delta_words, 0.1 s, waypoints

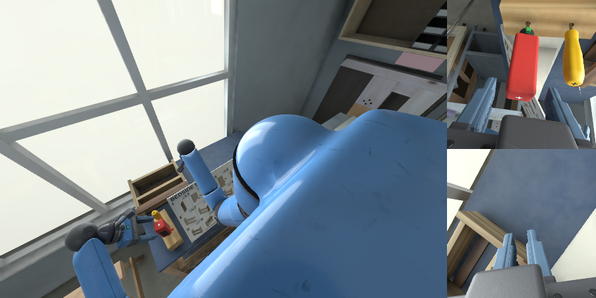R -179 674 538, -7 91 41, 97 15 -18, 17. L -299 679 182, 56 77 31, -48 0 88, 66. Base. Head -55 47. Camera 1761, 0 73 68, 100 0 0

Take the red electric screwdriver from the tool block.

R right 0 ccw 1 L left 1 near 1 tipaway 0 E500500
